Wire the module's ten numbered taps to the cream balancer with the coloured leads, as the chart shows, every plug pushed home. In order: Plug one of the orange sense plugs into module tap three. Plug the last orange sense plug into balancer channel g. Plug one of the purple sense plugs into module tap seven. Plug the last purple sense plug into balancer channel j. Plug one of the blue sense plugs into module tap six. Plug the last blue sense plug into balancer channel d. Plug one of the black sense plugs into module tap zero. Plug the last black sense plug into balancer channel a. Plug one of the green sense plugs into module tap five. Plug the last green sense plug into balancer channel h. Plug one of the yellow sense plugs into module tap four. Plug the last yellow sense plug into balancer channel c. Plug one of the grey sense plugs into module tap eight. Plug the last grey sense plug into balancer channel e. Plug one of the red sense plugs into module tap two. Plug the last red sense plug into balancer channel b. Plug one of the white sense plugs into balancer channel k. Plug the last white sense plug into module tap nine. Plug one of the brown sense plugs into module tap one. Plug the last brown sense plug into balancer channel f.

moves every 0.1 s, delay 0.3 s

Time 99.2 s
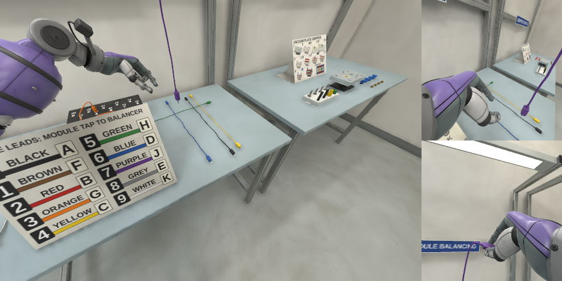C546 R487437360435559549500436577001t515535625i516557625m507545563r490543556e560475280 L450554365564577494492500400016t515475624i515431626m506456574r490460566e395546278 E500546

hold
hold
hold
hold
hold
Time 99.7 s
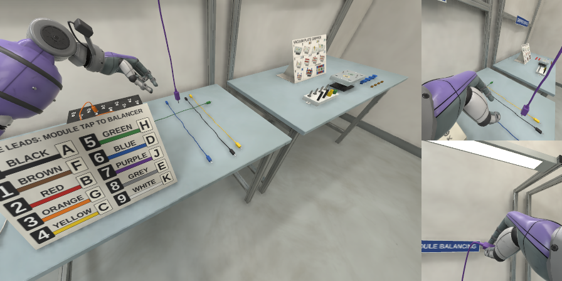C546 R487437360435559549500436577001t515535625i516557625m507545563r490543556e560475280 L450554365564577494492500400016t515475624i515431626m506456574r490460566e395546278 E500546

hold
hold
hold
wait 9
L502501501500503500500
L505501501500507500500
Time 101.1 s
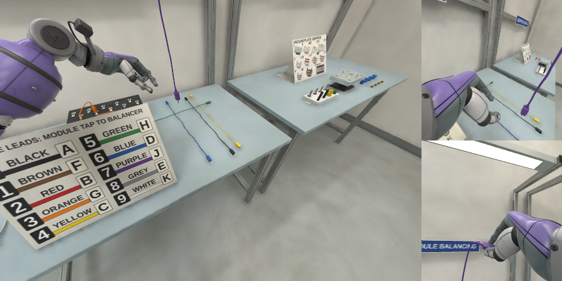C546 R487437360435559549500436577001t515535625i516557625m507545563r490543556e560475280 L450554365564577494492500400016t515475624i515431626m506456574r490460566e395546278 E500546

L508502501500511500500
L511502502500515500500
L512503502500517500500
R500500500 L513502502500517500500
L513502502501517500500
